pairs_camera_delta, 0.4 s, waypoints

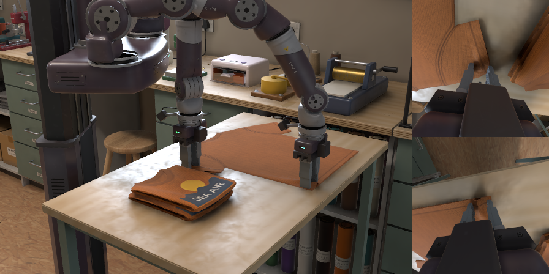R 268 113 1305, 2 94 35, -60 29 -75, 31. L -42 75 1413, 1 94 35, -60 29 -75, 31. Base. Camera 578, -1 -94 -35

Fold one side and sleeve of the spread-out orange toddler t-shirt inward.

R: position x=+2 y=+2 z=+6 rotation rx=+0.1 ry=+0.0 rz=+0.1 grip=-7 | L: position x=+3 y=+0 z=+5 grip=-6 | base forward=+0 left=+0 turn_left=+0.0
